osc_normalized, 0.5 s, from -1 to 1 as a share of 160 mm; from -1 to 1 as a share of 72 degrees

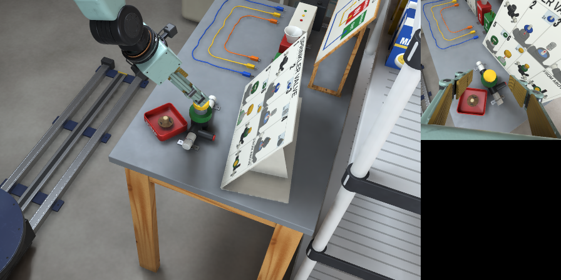R 782 406 187, 34 46 -82, 81 -58 1, 100. Camera 1111 -443 1083, -18 60 -78, 93 36 6

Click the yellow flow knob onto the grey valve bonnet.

[-0.123, -0.168, 0.376, 0.000, 0.000, 0.000, -0.13]
